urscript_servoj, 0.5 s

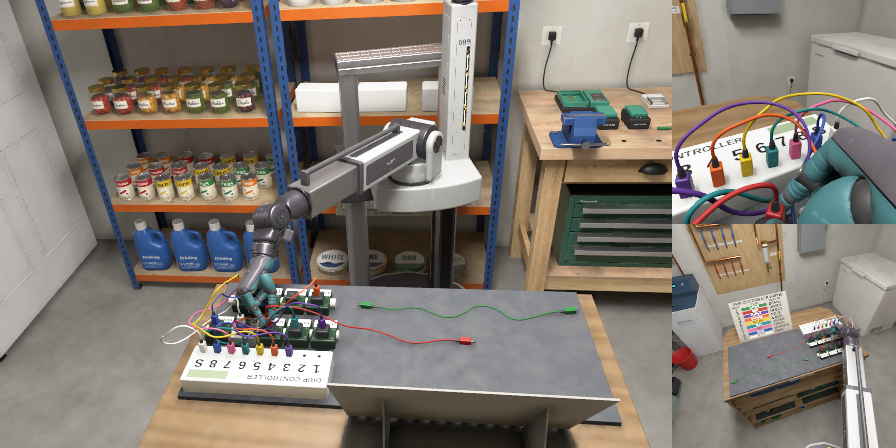R joints 42 95 183 22 -49 21, 713 -464 83, 50 31 -81, 53 -85 1, 0, tips 15 42 121, 16 64 123, 7 33 71, -8 29 65, -17 31 57. Torso joints 555. Base. Camera 1678 -335 925, -84 4 -54, 9 99 -7
servoj([0.7259, 1.6608, 0.183, 0.3836, -0.8607, 0.3676])
rq_move(255)
set_thumb([0.015, 0.042, 0.121])
set_index([0.016, 0.064, 0.123])
set_middle([0.007, 0.033, 0.071])
set_ring([-0.008, 0.029, 0.065])
set_little([-0.017, 0.031, 0.057])
set_torso([0.555])
set_base([0.000, 0.000, 0.0000])

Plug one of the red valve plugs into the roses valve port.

servoj([0.7267, 1.6592, 0.186, 0.3855, -0.8612, 0.3663])
rq_move(230)
set_thumb([0.015, 0.028, 0.122])
set_index([0.015, 0.067, 0.123])
set_middle([0.007, 0.035, 0.083])
set_ring([-0.009, 0.031, 0.076])
set_little([-0.017, 0.032, 0.070])
